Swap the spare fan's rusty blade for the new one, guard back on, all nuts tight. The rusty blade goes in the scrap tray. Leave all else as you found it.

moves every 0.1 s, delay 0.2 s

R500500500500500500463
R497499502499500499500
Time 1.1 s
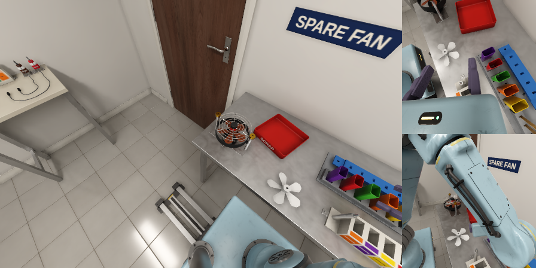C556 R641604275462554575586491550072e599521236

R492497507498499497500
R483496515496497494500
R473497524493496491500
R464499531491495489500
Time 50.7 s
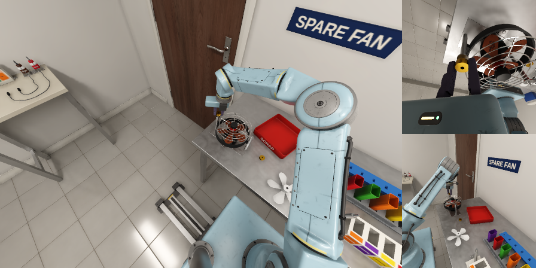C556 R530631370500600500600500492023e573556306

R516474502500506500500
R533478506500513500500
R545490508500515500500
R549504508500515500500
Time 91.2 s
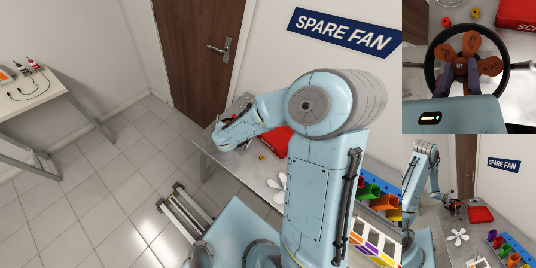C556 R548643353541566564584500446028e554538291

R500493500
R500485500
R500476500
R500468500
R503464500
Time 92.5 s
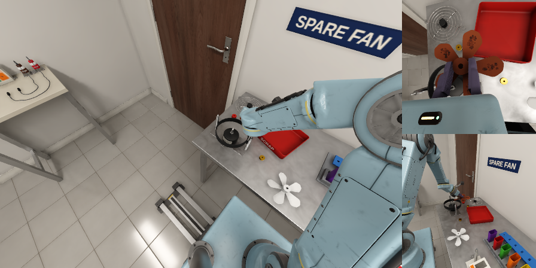C556 R578623354547566559578500438028e568526274

R553521500500506500500
R548527501500505500500
R540535501500504500500
R530540500500504499500
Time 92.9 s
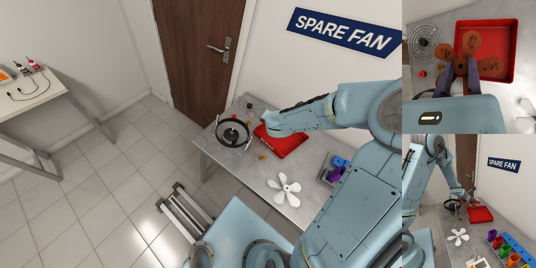C556 R605633354552566554572500431028e579532280

R518541500501503499500
R509538500501502500500
R503531500
R501523500
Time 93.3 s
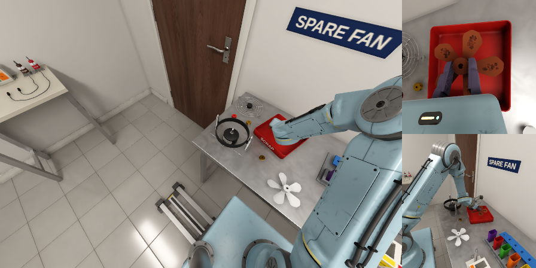C556 R614648354555565552569500428028e588543291

R500513499
R500507499
hold
hold
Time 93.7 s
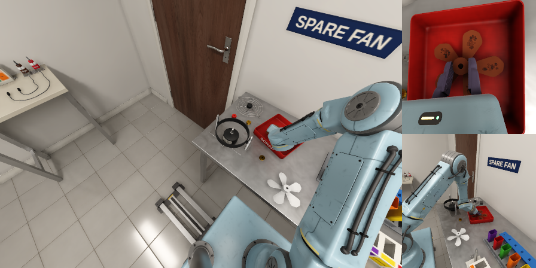C556 R614657354555565552569500428028e590548295

R500502500499500500513
hold
hold
hold
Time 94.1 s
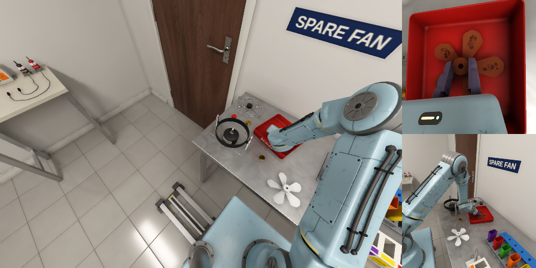C556 R614657354555566552569500427035e590549295

hold
hold
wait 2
R501497499
R502493498
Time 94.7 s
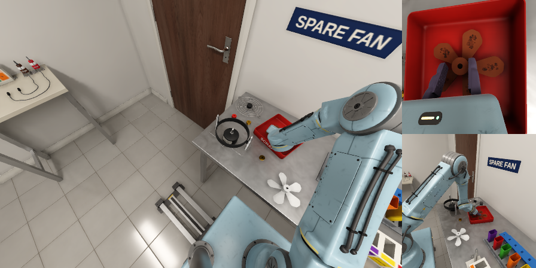C556 R614657354555566552569500428041e590549295

R501486498
R500480496500502500500
R495477481500510501500
R491478464499520501500
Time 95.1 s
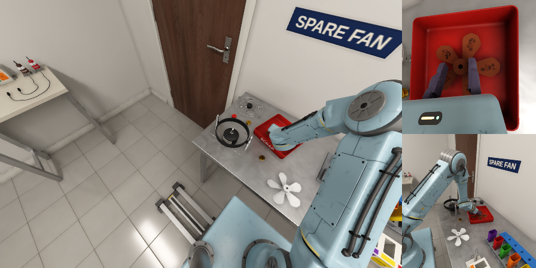C556 R615650352556566550567500425041e588544292

R487483455499525500500
R487490452500526500500
R487494449500527500500
R486496448499527500500
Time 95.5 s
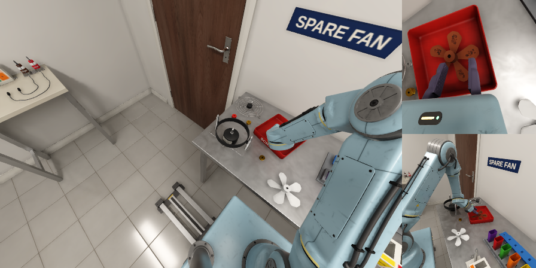C556 R610644336568566531541501409041e579536286

R485498450499526500500
R485500450499527500500
R486502452499527500500e498499499
R485503451499527500500e501500500
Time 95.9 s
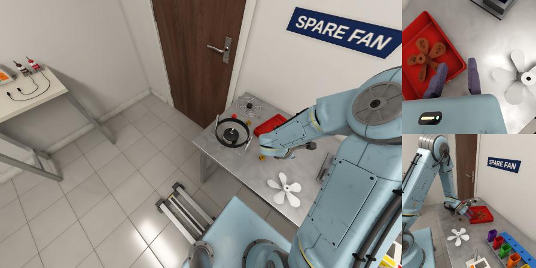C556 R603643311575566498497500400041e574533283

R485505451499526500500
R486507454500526499500
R487509460500524499500
R489511467499521500500
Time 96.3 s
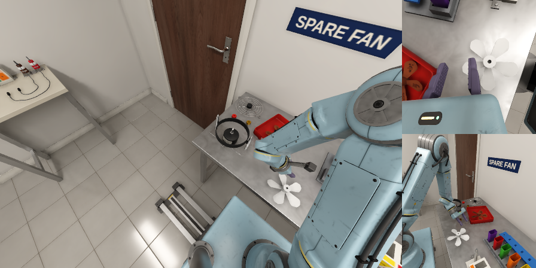C556 R598645293570566473464501407041e574533284

R492510477499515500500
R496508486499509500500
R498504493500505500500
hold
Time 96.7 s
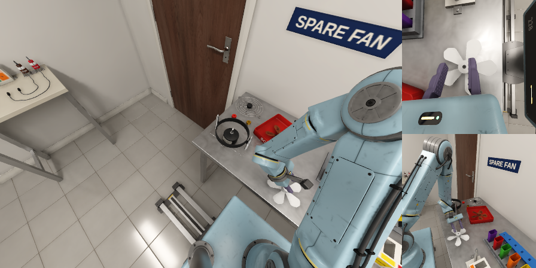C556 R594649282562566457443500418041e576536287

hold
hold
hold
R500505502
R500511504
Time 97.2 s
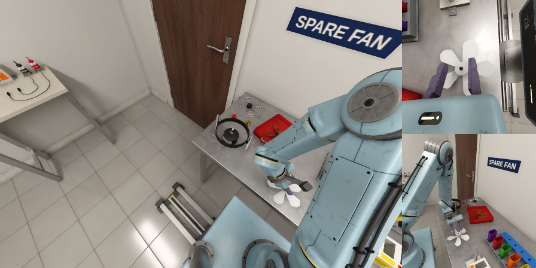C556 R594649282562566457442500418041e577537287

R501516504
R501517503
R502514503
R502509503
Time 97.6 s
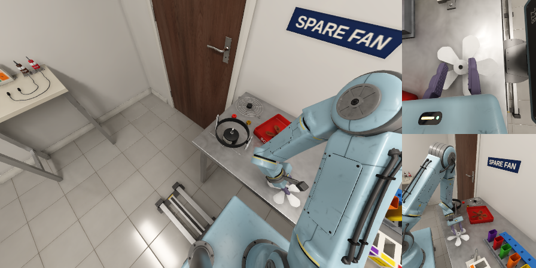C556 R594655283562566457442500418041e578542293

hold
hold
R500500500500500500460
R500500500500500500460
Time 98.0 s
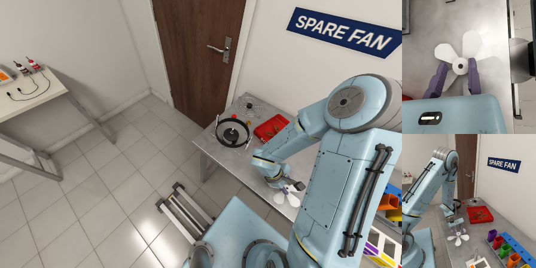C556 R595657284562566457442500418041e578544295

R500500500500500500460
hold
hold
hold
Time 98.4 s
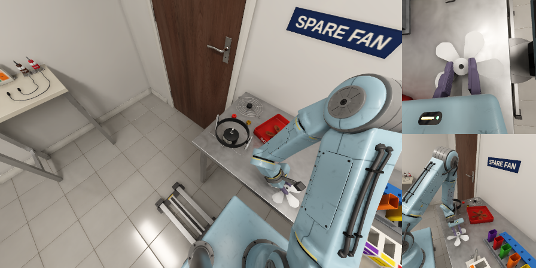C556 R595657284562566457442500418027e578544295

hold
hold
R500496500
R499490501500498501500
R497478504500494503500
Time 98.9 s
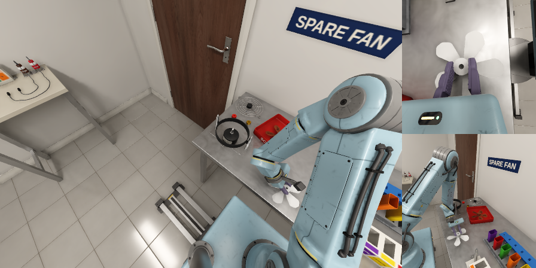C556 R595656284562566457443500418027e578544295

R494468508501490506500
R489462516502484510500
R483460524502478512500
R478463532502475511500
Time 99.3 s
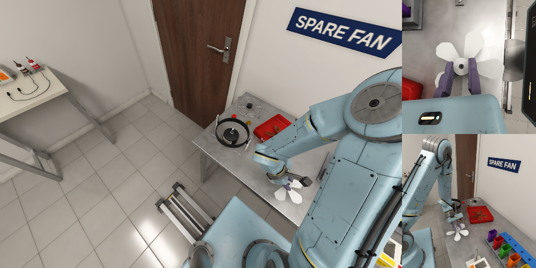C556 R592644288561572467456497410027e574531280

R474467538503473509500
R472473542504472507500
R470476544504471505500
R470480546504471503500
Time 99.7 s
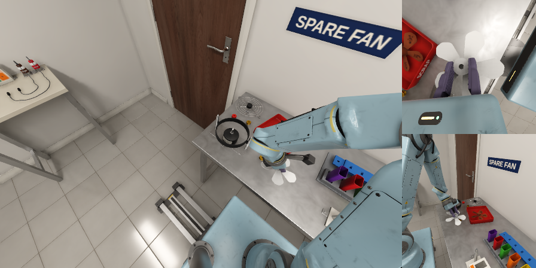C556 R581629304558581495496497400027e568521263

R468482548504470501500
R467486549505470499500
R467489550506470496500
R467493550506471494500e497509520
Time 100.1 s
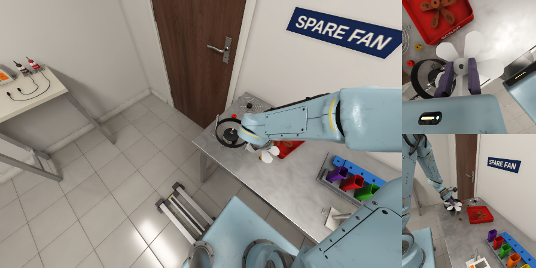C556 R565621327551581529545503411027e564520262

R468499549506472492500
R471508546507475491500
R474516539507478491500
R482521526505484492500
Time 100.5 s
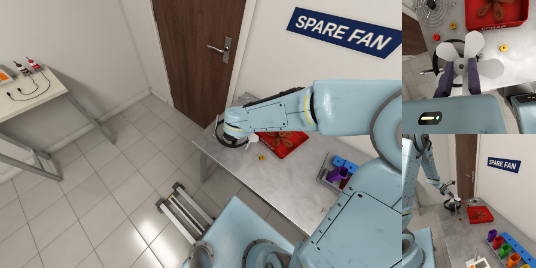C556 R553621346545573552574503432027e562525272

R491523515504490495500
R496519507
R500512502501499499500
R500506500
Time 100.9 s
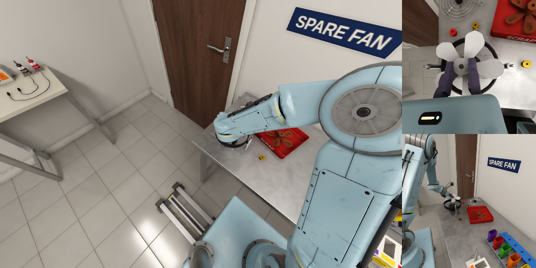C556 R548629354541566563584500446027e559531282

hold
hold
hold
hold
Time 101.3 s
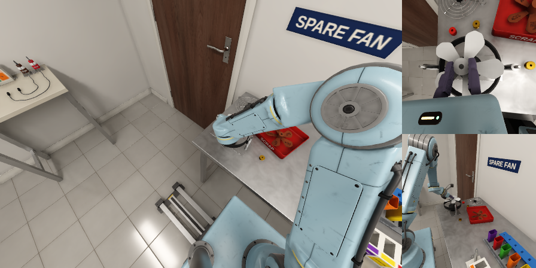C556 R548631354541565564584500446027e559532284

R500501500
R500503500
R500506500
R500508500
R500507500
R500505500
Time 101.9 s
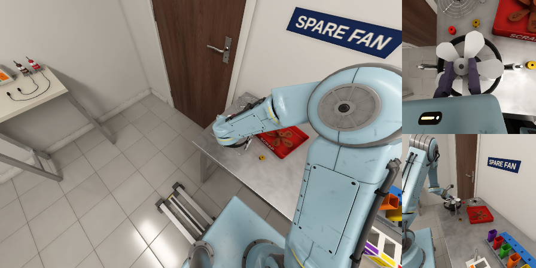C556 R548633354541565564584500446027e559533286

hold
hold
hold
R500504500
R500508500
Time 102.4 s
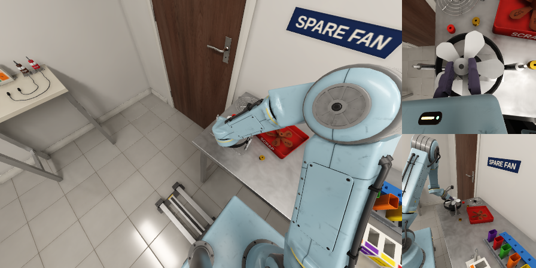C556 R548634354541565564584500446027e559534287

R500513500
R500517500
R500517500
R500513500
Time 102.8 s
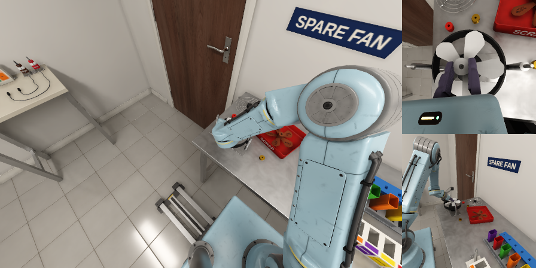C556 R548641354541565563584500446027e558537290

R500509500
R500505500
R500505500
hold
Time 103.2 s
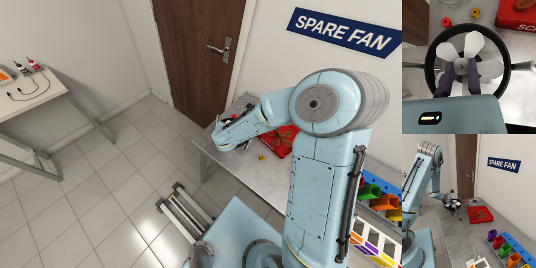C556 R548643354541565564584501446027e558540293

hold
R500505500499500500515
hold
hold
hold
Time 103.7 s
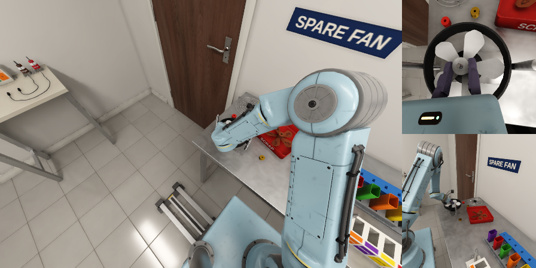C556 R548644354541565564584500446039e558540294

hold
hold
R501497499
R502493498
R502486498
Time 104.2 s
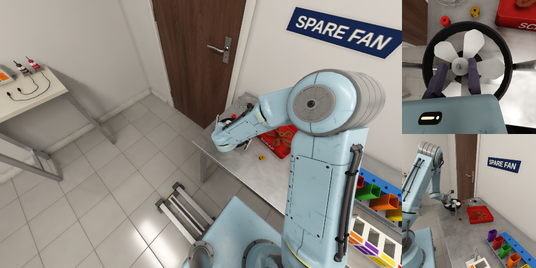C556 R548643353541565563584500446042e558540293

R502481503499500501495
R505480519497501503500e513493491
R510483536494502506500e519500500
R513493543489502510500e523509509
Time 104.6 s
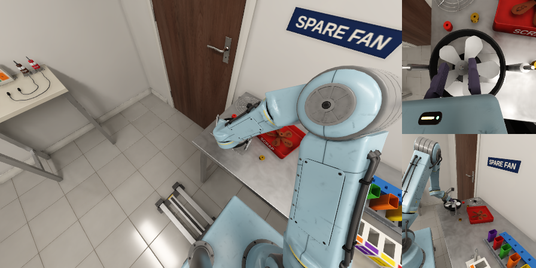C556 R549636357540567562584501445037e560536289

R511501541485502512500e526517516
R510508538483502513500
R508513535482501514500
R507518530481501514500e532543530
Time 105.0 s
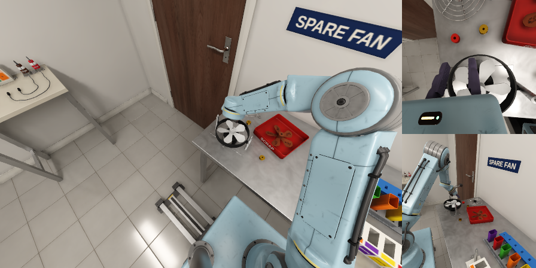C556 R555637376528587542581502441037e571543295

R507523526480501514500
R506527522481501514500
R503529518482501513500
R502525512485501510500
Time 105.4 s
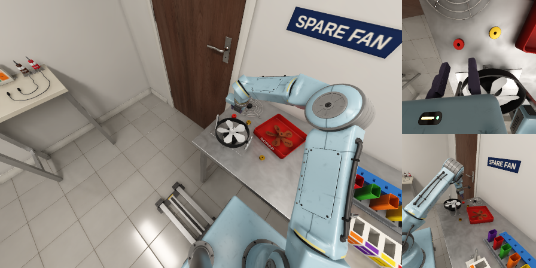C556 R558647387509599514579501439037e582563309

R501518506490501507500
R500510502495500504500
hold
R500501500
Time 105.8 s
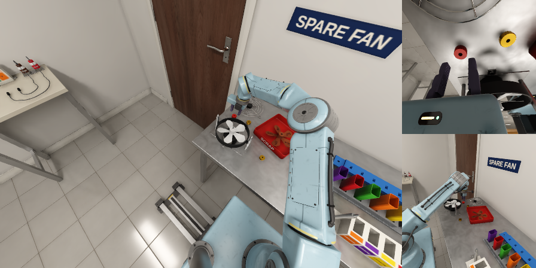C556 R558654389500600500578500438037e582577316

hold
hold
hold
R500505501
R500511501
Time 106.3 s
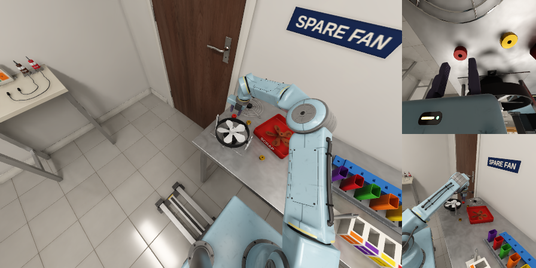C556 R558654389500600500578500438037e582577316

R500516501
R499517501
R498514502
R498508502
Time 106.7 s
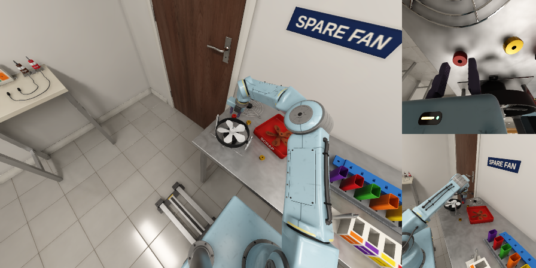C556 R558660390500600500578500438037e582581317

R499504501
hold
hold
R499499500500500500463
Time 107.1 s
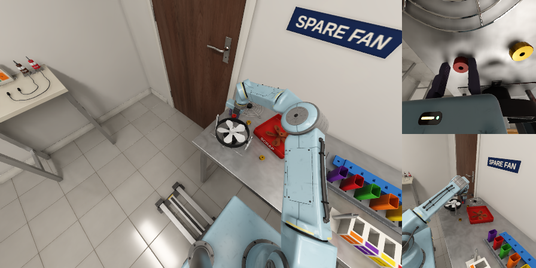C556 R558663390500600500578500438037e581583318

hold
R500500500
hold
hold
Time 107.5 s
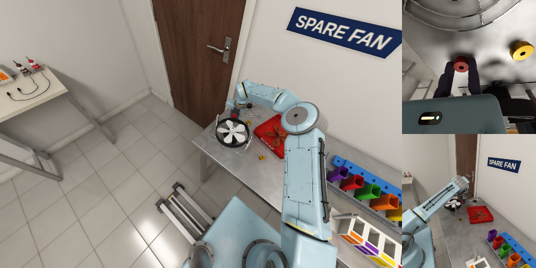C556 R558663390500600500578500438025e581583318

hold
hold
hold
R500496499
R500489499500499500500
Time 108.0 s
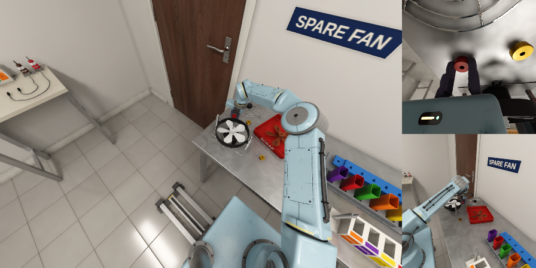C556 R558663390500600500578500438025e581583318

R499476496500495500500
R498464492500491500500
R495455483500486500500
R493453473500482500500e511461478
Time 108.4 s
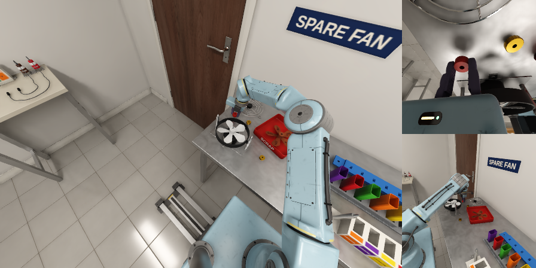C556 R557653388500600500583500444025e582576315

R490459463499480500500
R489466456499479500500
R486476451500479500500
R486486450500480500500
